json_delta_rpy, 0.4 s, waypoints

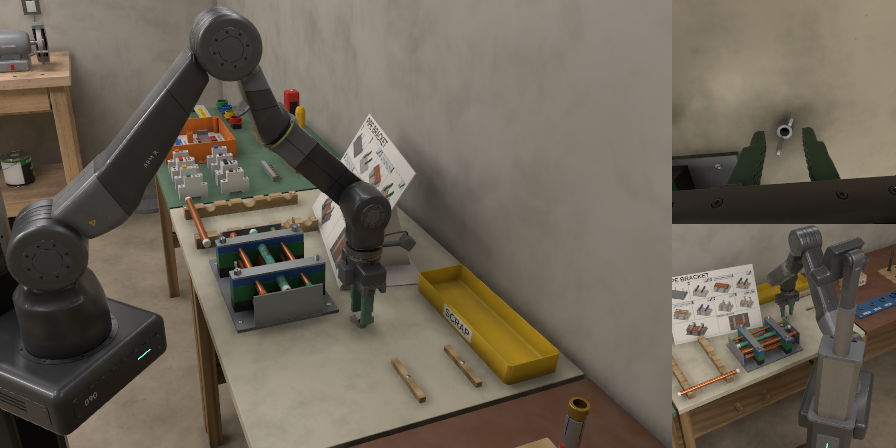R 482 328 33, 0 0 -100, 73 -69 0, 36. Base. Camera 851 -603 724, -37 81 -45, 91 42 2

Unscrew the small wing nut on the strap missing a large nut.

{"arm": {"position": {"x": -13.3, "y": -3.4, "z": 80.9}, "rotation": {"roll": 0.1, "pitch": -0.1, "yaw": -11.0}}, "base": {"forward": -0.1, "left": 0.1, "turn_left": 0.0}}
